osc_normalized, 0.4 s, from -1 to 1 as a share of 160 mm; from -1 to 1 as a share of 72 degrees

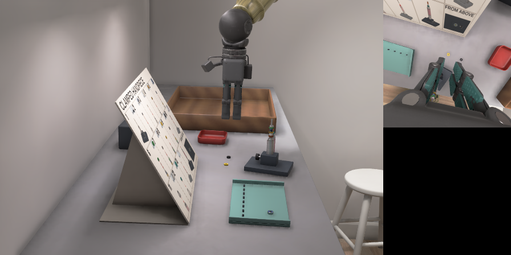R 689 -360 159, 1 -1 -100, -30 -95 1, 23. Camera 1080 918 497, -21 -94 -28, -98 21 2

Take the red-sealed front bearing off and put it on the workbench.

[-0.412, 0.151, 0.111, 0.002, 0.003, -0.213, 0.59]
